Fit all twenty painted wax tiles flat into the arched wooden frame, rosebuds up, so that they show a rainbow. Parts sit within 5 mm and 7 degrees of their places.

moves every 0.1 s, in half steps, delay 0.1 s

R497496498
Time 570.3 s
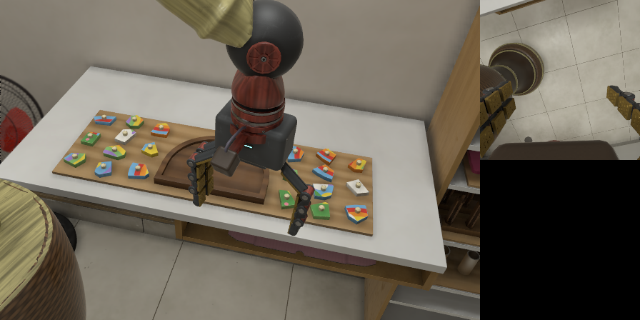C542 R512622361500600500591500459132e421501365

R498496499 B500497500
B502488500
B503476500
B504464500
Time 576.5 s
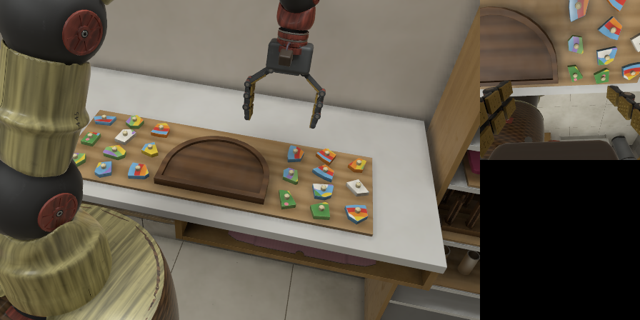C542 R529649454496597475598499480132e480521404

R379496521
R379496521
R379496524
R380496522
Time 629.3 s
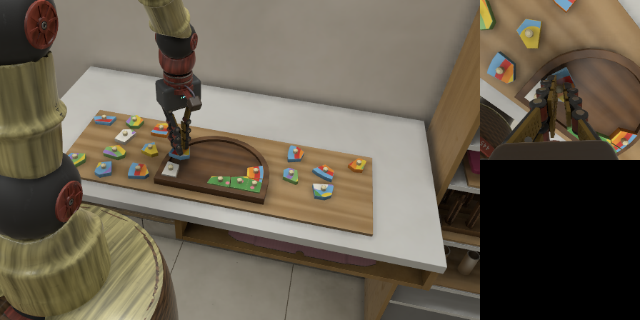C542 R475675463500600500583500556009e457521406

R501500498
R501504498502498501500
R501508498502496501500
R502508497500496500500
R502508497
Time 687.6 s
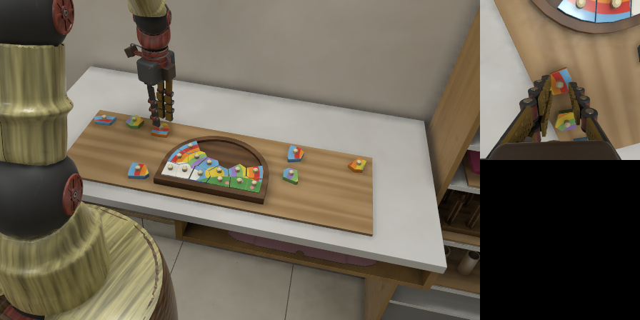C542 R458679495500600499451500413027e449532424

hold
R501516498
R501532498500500500473
R502530497
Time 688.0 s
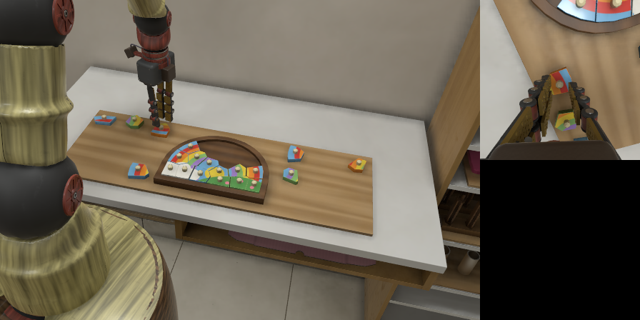C542 R458680495500600500451500413027e449533425

R503512499502500501500
hold
hold
hold
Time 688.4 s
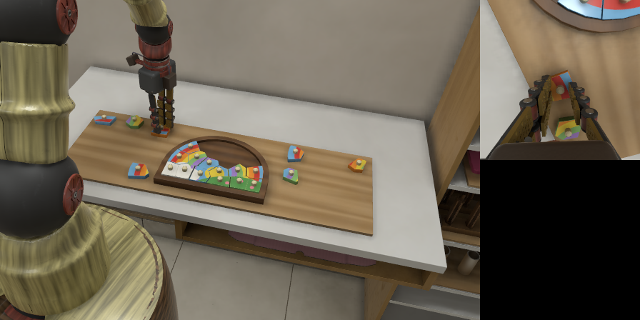C542 R458685495500600500451500413025e450535427

hold
hold
hold
R499468497
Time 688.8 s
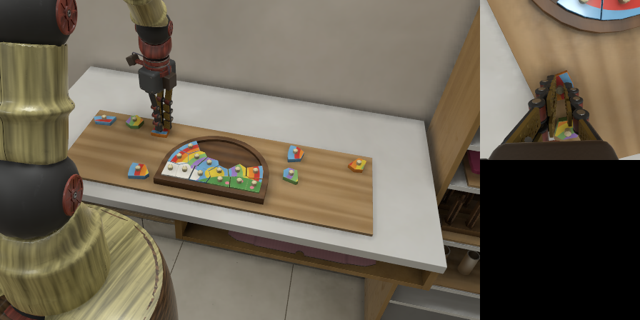C542 R458685494500600500451500413010e450535427

R503440495500496500500
R522430488500484500500
R544442475500466500500
R561460470500448500500
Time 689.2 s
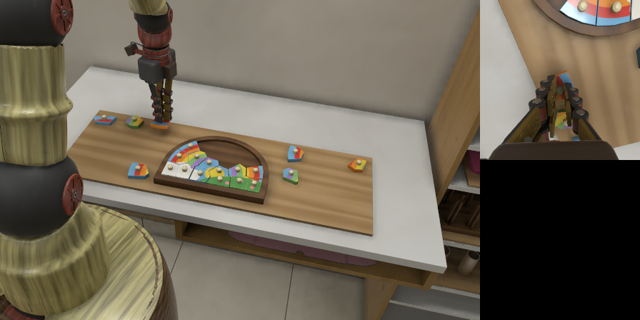C542 R460676493500600500455500411010e450530422

R569476465498434499500
R569490460497426501500
R570494463500424500500
R571496461500424500500
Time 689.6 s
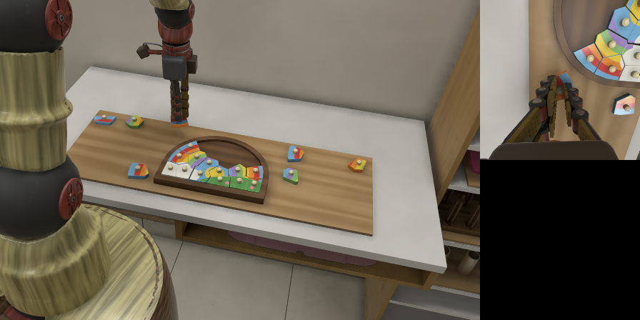C542 R473670487500600500499500400010e456526415

R571496461500424500500
R571496461499424497500
R571496461499424497500
R571498461500424500500
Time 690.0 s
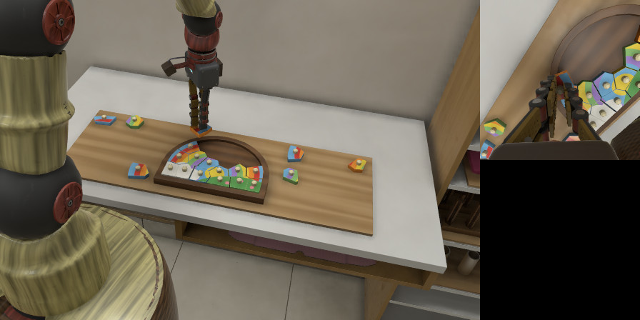C542 R488670479499600500552501414010e463524411

R570498463500424500500
R571500461501424498500
R571502461501426498500
R570508463498430499500
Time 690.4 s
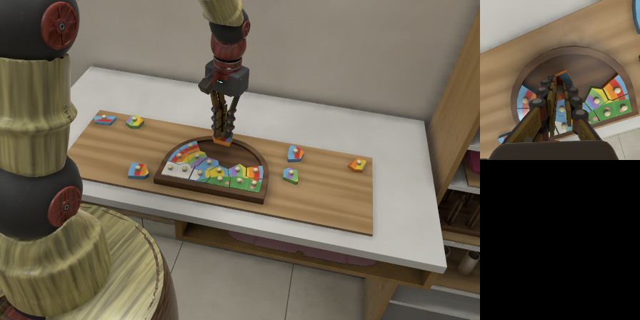C542 R503670471499600501589501455010e470524408

R566514466498438499500
R550518472501452498500
R533516481501468498500
R515508491499484497500
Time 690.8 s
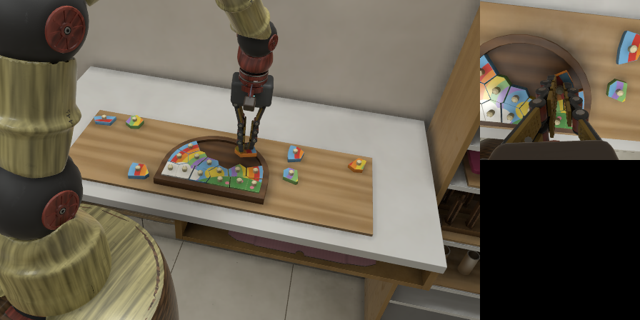C542 R517674465499600500600501497010e478526406

hold
hold
R497496498
hold
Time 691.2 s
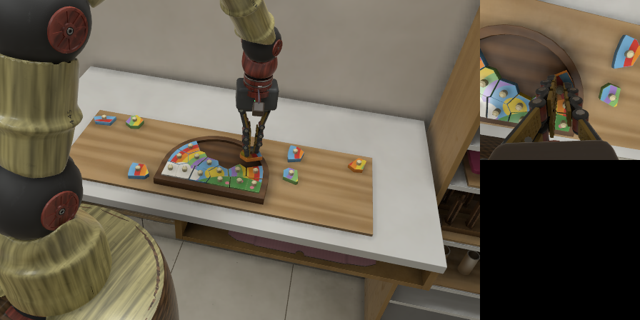C542 R519675464500600500600500505010e479527406

hold
R499500497
R498504499
R498508499500502500500
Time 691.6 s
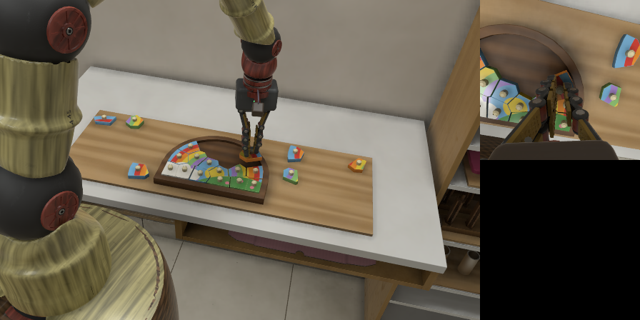C542 R518676463500600500600500504010e479527406

R498508499
R497508498502502501500
R497508498
R499510497
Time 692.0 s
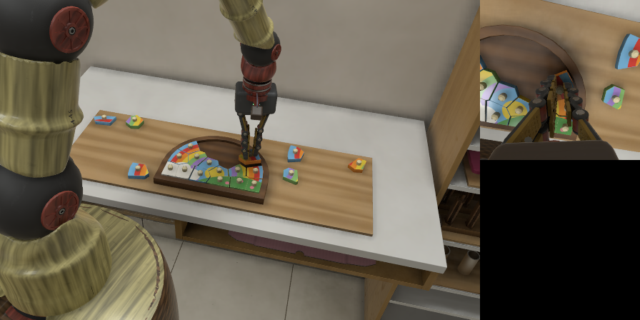C542 R518678464500600500600500503010e479529407

R501510498
R499508497
R499508497
R502506497
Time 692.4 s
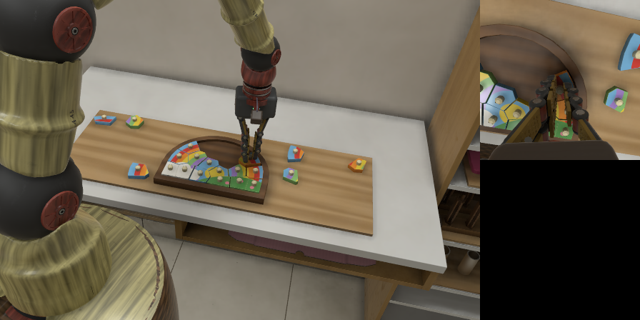C542 R518681464499600500600500503010e480530408

R506502494
R507498493500500500510
R504498493500500500508
hold
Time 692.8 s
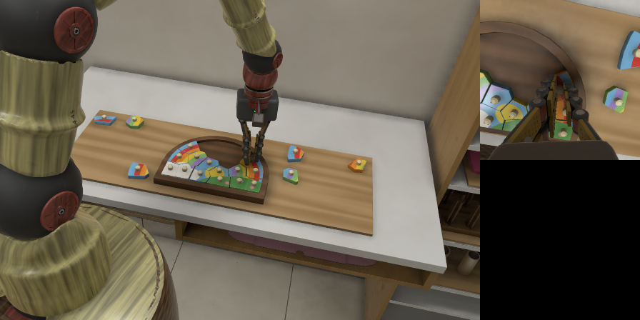C542 R519682463499600500600501503010e481531409

hold
hold
hold
hold
hold
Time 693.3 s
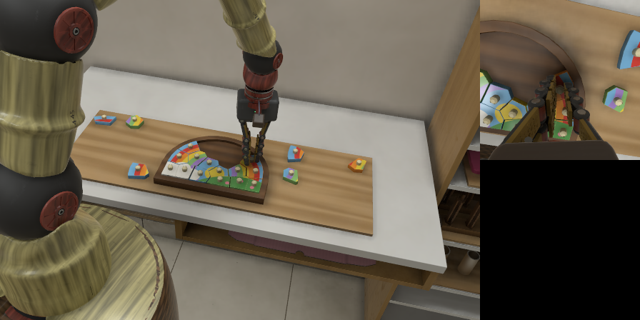C542 R519682463499600500600501503014e481531409

hold
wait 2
R500492500
R500476500
R504458498500502500509
